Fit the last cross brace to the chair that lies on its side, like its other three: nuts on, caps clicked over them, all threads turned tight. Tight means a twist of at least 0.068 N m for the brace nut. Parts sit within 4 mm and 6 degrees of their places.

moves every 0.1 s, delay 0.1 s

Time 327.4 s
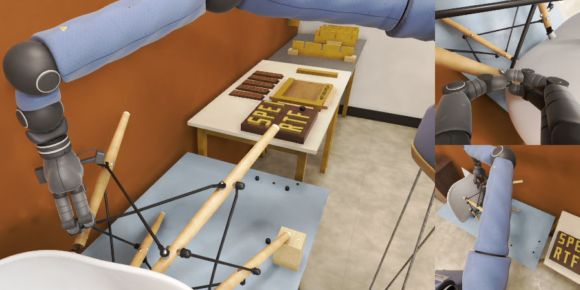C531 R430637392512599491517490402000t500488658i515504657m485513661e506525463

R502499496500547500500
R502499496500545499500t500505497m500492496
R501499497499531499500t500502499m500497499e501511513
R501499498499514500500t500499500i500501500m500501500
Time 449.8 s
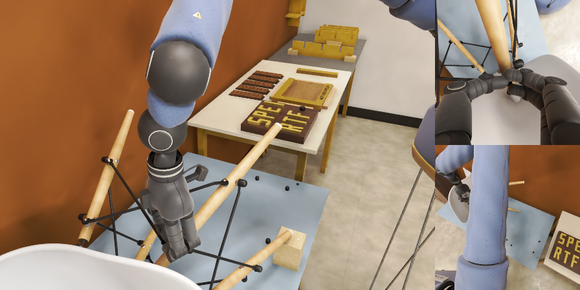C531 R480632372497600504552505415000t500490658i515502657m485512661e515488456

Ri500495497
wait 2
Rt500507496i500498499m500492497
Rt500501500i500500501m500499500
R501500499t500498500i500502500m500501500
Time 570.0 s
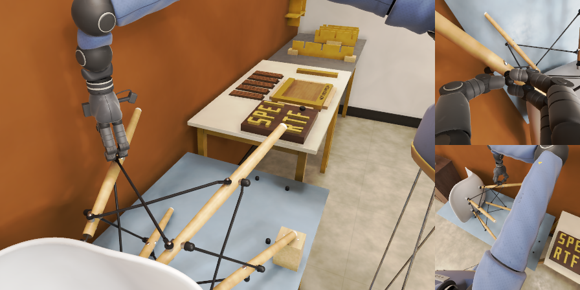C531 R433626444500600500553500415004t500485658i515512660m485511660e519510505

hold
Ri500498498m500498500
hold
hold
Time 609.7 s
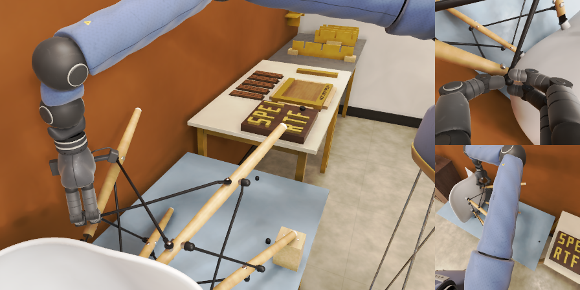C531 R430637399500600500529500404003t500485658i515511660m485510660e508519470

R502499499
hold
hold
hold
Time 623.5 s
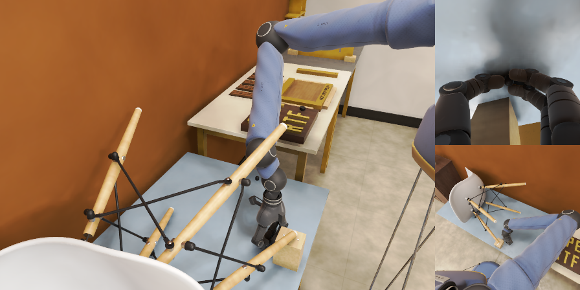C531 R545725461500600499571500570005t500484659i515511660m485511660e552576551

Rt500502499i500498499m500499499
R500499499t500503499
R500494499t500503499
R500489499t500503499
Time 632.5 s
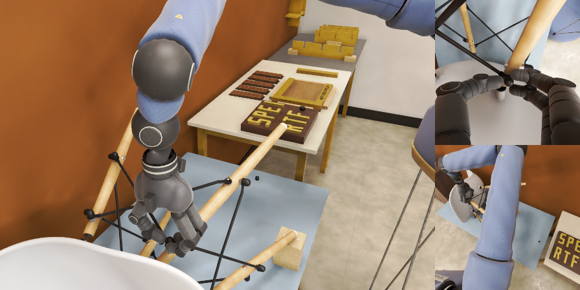C531 R478633373500600499592500461015t500479658i515517660m485517660e510507470

Rt500498500i500504500
hold
R501498500
R501493500
R502486499
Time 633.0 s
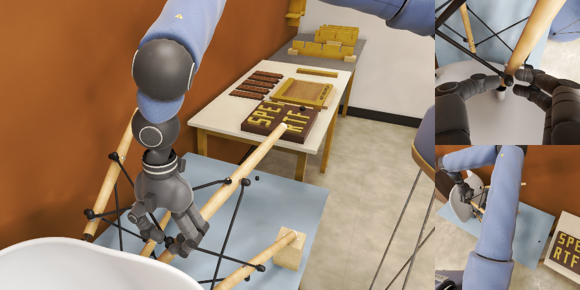C531 R478633374500600499592500461021t500477658i515521660m485521660e510506470

R506484497
R510487495
R513493494501501500500
R514499494
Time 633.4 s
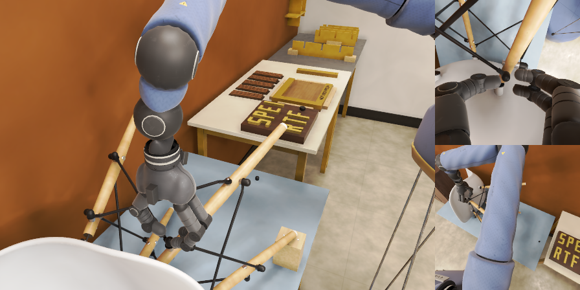C531 R481628373500600499592500461021t500477658i515521660m485521660e511504470

R510502495
hold
hold
hold
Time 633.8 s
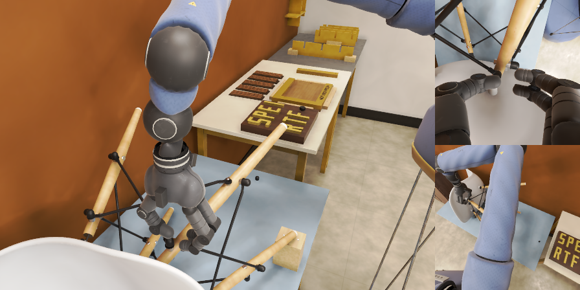C531 R484629371500600500592500460021t500477658i515521660m485521660e511504469

hold
R501501499
R501504499
R501506499
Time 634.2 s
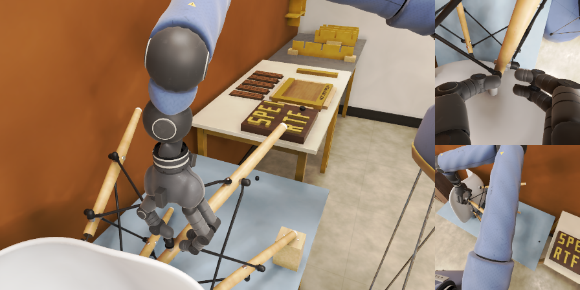C531 R484629371500600500592500460021t500478658i515521660m485521660e511505469

R501507500t500500501
R502509500
R502510499t500499503
R502511499t500498504
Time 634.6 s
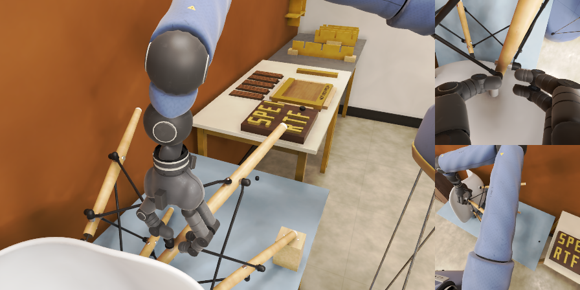C531 R483630372499600500592501460019t500479655i515521660m485521660e510505469

R502512499t500497505
R502512500t500496506
R502513500t500495508
R503513500t500494509
R503514500t500492510
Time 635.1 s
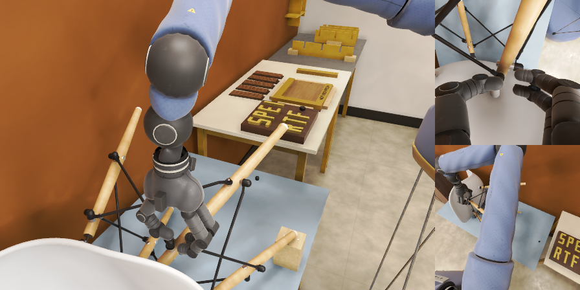C531 R483631372498600500592502460016t500482653i515521660m485521660e510506469

Rt500491511
Rt500490511
Rt500488512
Rt500487513
Rt500486514
R503509500t500485514
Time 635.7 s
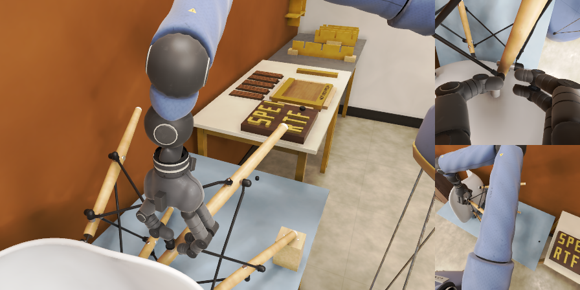C531 R483631372498600501592502460017t500482654i515521660m485521660e510506469

R503502500t500485514
R502498500t500484513
R501495500t500482510i500503500m500503500
R499489501t500482508
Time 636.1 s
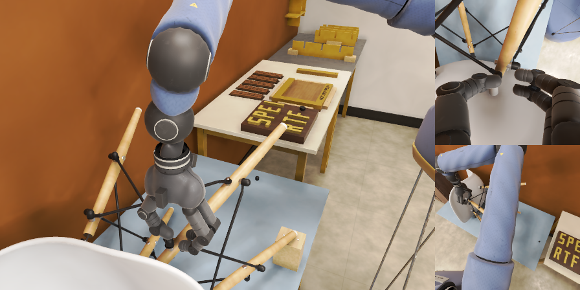C531 R483628371499600500592501460023t500476662i515521660m485521660e511505469

R499483502
R501473506499500500500t500494500
R502461511498501502500t500509493e510477520
R503455523496505506500t500512491
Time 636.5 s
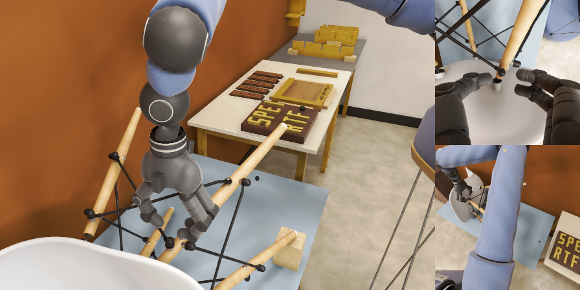C531 R483618374498600499591501460037t500464665i515524660m485524660e513498475

R504454534494510511500t500510493
R506462546493514514500
R508473551492515515500e528493572
R509483554491517517500e531499574
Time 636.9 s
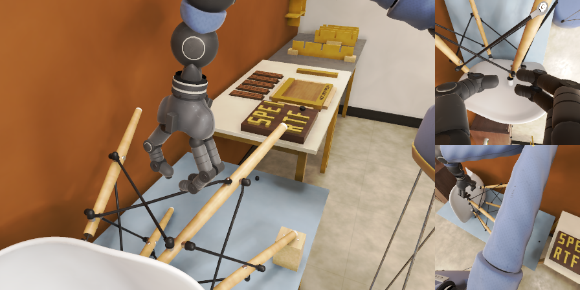C531 R484602392478597491581513443027t500474659i515524660m485524660e524491502

R511490556490519518500e533506573
R513496559490520517500e534513569
R515502560491521514500e534517565
R515507559492522509500e532519556
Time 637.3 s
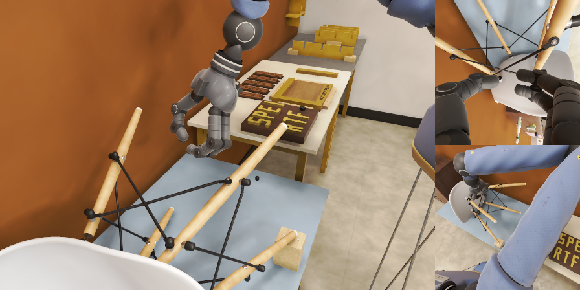C531 R488600417452587487558520421027t500474659i515524660m485524660e538494530

R515511559492523505500e531520548
R516514558493524500500e531520546
R517517557493524497500e531520541
R517520555493525496500e531521539
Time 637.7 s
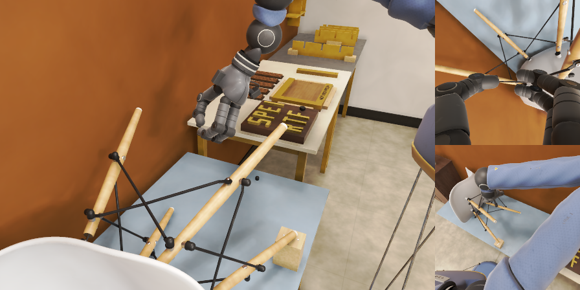C531 R495606443447585494527510404027t500474659i515524660m485524660e551502549

R518522555493526495500e532522537
R519524554492526495500e535526536
R519525552493526496500e535526535
R520528551493527497500e536527534
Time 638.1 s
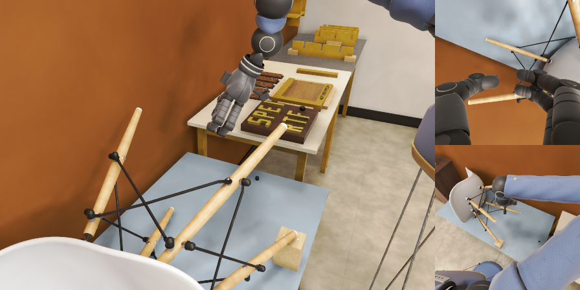C531 R502616466452588503490498401027t500474659i515524660m485524660e566511564

R521530550493527498500e538527532
R521531549493527500500e541531532
R522532548493526501500e543531529
R523533547493526501500
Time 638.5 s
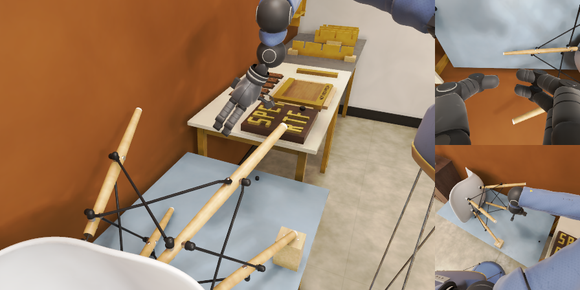C531 R511630488455589510453487413027t500474659i515524660m485524660e582523576

R523535546494526502500
R522536544494525503500
R522537542495524503500
R524538543495523503500
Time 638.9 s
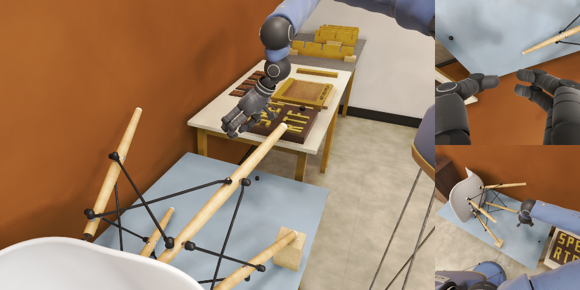C531 R520646507458589518426477437027t500474659i515524660m485524660e599535584

R524539541495522503500
R524540540494521500500
R522542540492521496500
R521542538490519491500
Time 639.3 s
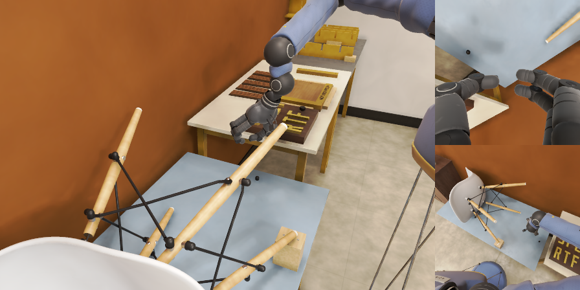C531 R530663525465591522410473466027t500474659i515524660m485524660e616543589

R521544537488518487500
R521545535487516485500
R521547534486514484500
R519548531488510485500e495501500
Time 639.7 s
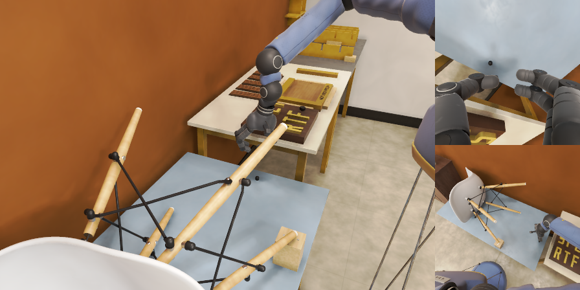C531 R539684540489599510401489492027t500474659i515524660m485524660e622545591

R517549527490504488500e486501498
R514545520493501492500e482501497
R511539514496500496500e481503496
R508531508e484504496
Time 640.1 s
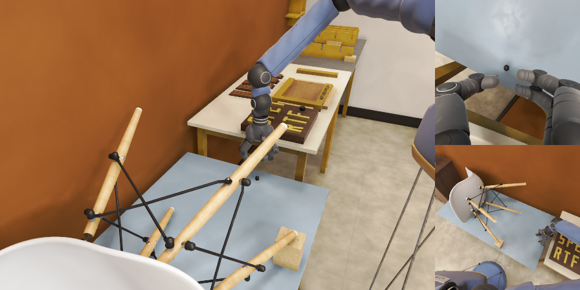C531 R545704549502600499400502497027t500474659i515524660m485524660e615546589

R505522503e489506497
R503512500e494507498
R502505500
hold
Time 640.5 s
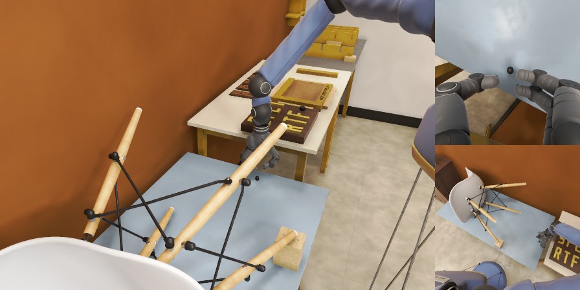C531 R546711550502600499400502497027t500474659i515524660m485524660e613548589

hold
hold
hold
R499505499
R497512499500500501500e492509497
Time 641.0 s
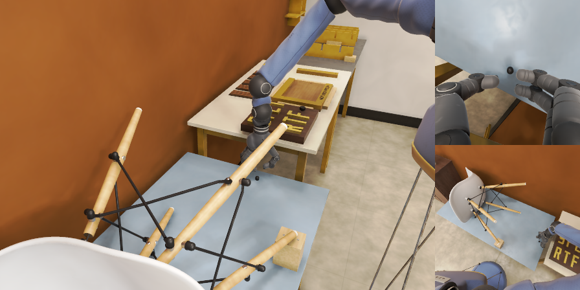C531 R546712550502600499400502497027t500474659i515524660m485524660e612548588

R496520499e489514496
R498525500501499502500e489515496
R499522500e490514496
R500516500e493511497
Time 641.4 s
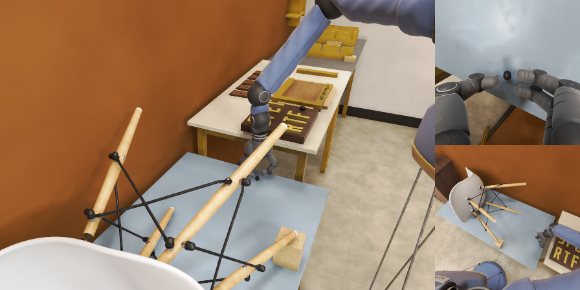C531 R545722550501600500400501496027t500474659i515524660m485524660e608554587

R501508500e496507498
Re498504499
R501498499
hold
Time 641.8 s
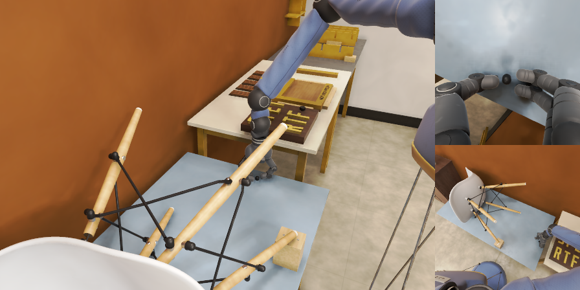C531 R545724550500600500400500496027t500474659i515524660m485524660e607555587

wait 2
R501499500
R501501500
R501502499
R501502499
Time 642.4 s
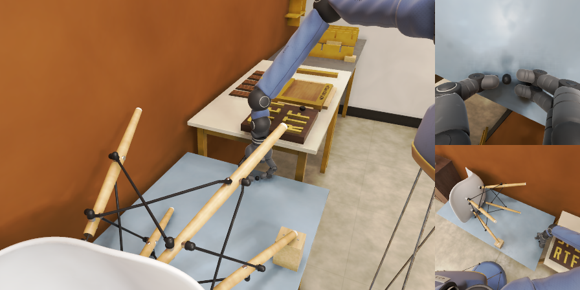C531 R545725550500600500400500496027t500474659i515524660m485524660e607556586

R500501499
R500501499
R501498499t500499500
Rt500501499i500499500m500499500
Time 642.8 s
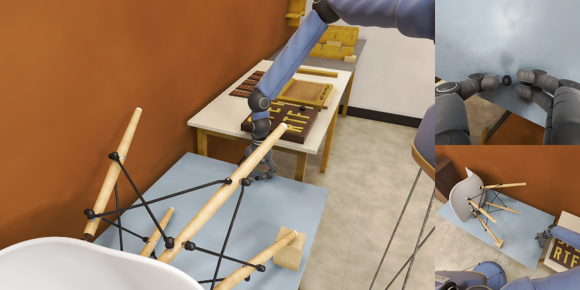C531 R545726550500600500400500496027t500474658i515524659m485523659e607556586

Ri500498500
hold
Rt500501500
Rt500501500
Rt500499501i500502500m500501500
Rt500499501i500502501
R500499500t500504501i500496501m500496501
Rt500505500
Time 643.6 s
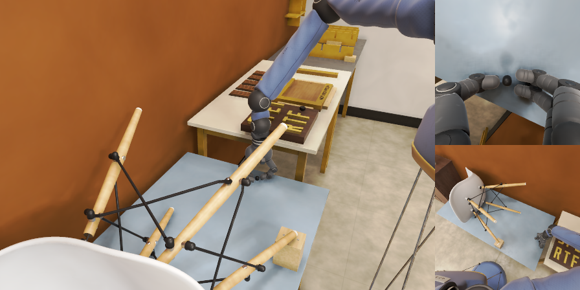C531 R545725550500600500400500496026t500475658i515523660m485523660e607556586

Rt500505500i500495500m500495500
Rt500504500i500495500m500495500
Ri500495500m500495500
R501499499t500503500i500495500m500495500
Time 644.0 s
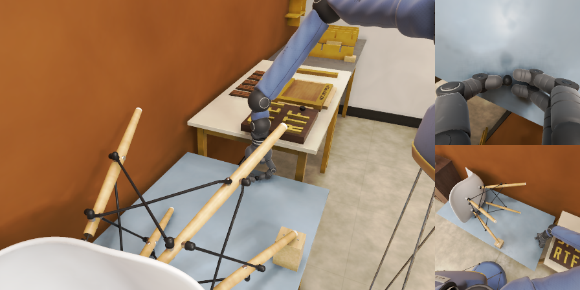C531 R544725550500600500400500496014t500481659i515517660m485517660e607556586

Rt500503500i500495500m500495500
Rt500504500i500495500m500495500
Rt500501500i500495500m500495500
Rt500499500i500495500m500501500
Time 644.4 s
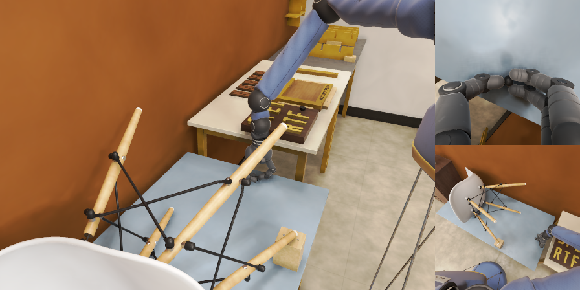C531 R545725550500600500400500496005t500484659i515511660m485512660e607556586

Rt500501499i500499499m500499499
Rt500503498
hold
R501494499t500503499i500499500m500498500
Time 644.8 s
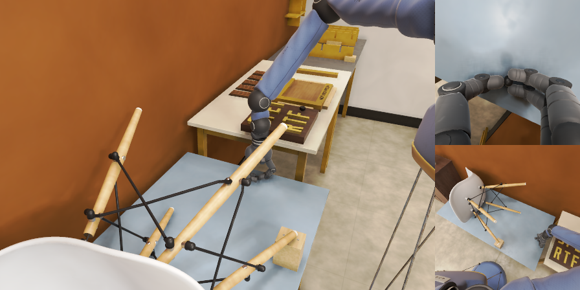C531 R545725550500600500400500496005t500484658i515510660m485512660e606556586

R501489499
R501484500
R501483500
R500488499i500497498m500497498
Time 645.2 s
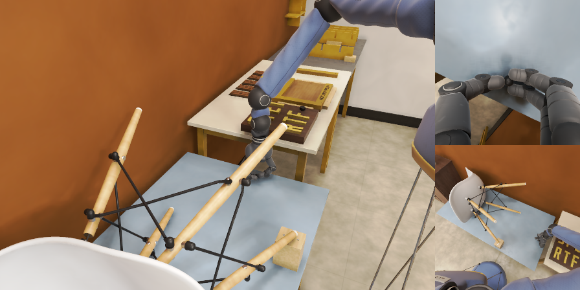C531 R545721551500600500400500496005t500484658i515511661m485511660e610554587

hold
hold
hold
R500489498
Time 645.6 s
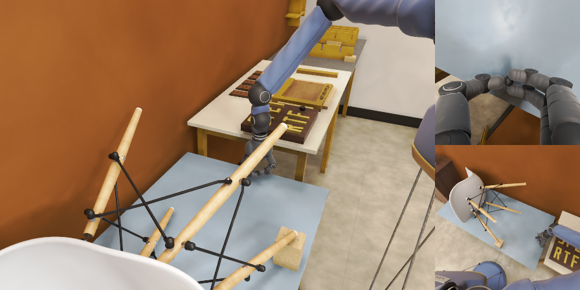C531 R544719550500600500400500496004t500484658i515510660m485511660e610554587

R499479497
R496467493501500502500
R493459487504498504500
R489452480508493508500
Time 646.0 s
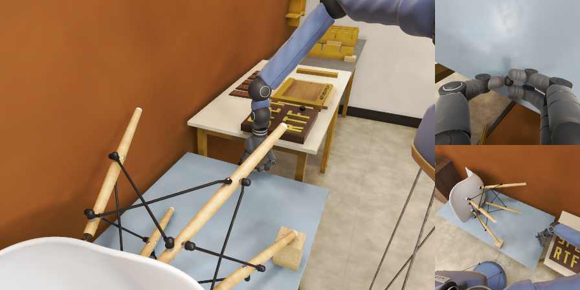C531 R543710549498600501400498495004t500484658i515510660m485511660e617551589

R485447474512489513500
R484447470516487516500
R482448467517485518500
R482451465517484517500
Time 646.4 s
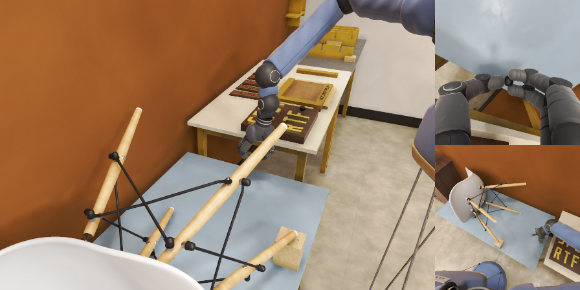C531 R536688538478596517404482478004t500484658i515510660m485511660e622548590

R482452464516483516500
R480451462513481511500e485496497
R480451460510480505500e477494495
R477446456508478499500e467492493
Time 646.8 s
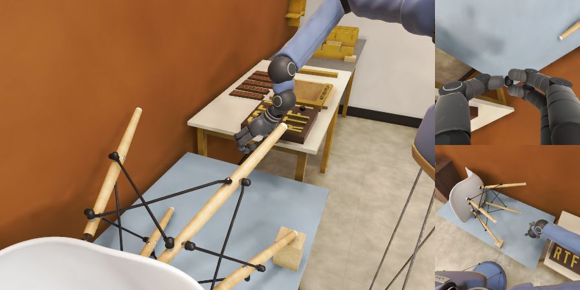C531 R528671526456586527416472453004t500484658i515510660m485511660e616547589

R476441451507475495500e461488490
R479448454506477493500e460486488
R481454455506478493500
R482455454506478494500
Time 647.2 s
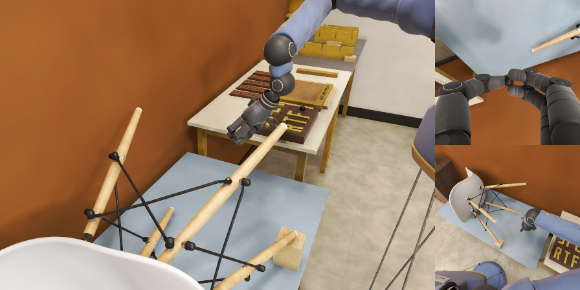C531 R518646505454587518439483423004t500484658i515510660m485511660e599542584

R483456453506478496500
R484456452506478497500
R486458451507478498500e459479479
R487460450507478499500e460476477
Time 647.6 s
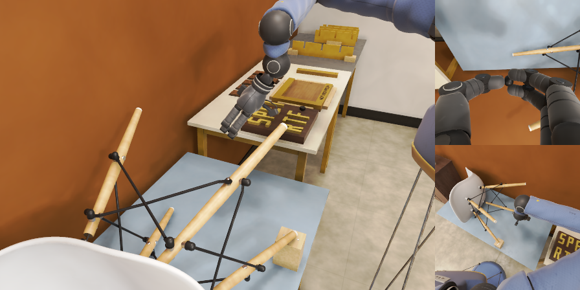C531 R511631488454588512462492408004t500484658i515510660m485511660e580534576

R488461448506478499500e463476476
R490463447505479499500e466478476
R491464445505480499500e464476472
R493465444504481497500e466475471
